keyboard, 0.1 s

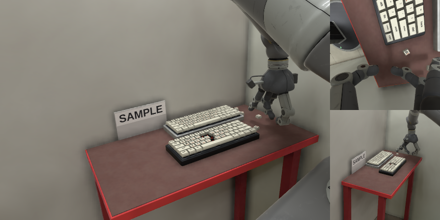R 341 382 771, 2 100 -8, -11 8 99, 28, tips 0 -27 158, 30 123 159, 0 24 160, -30 125 157. Camera 443, -3 38 92, 100 8 0

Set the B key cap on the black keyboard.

> a9 w2 e8
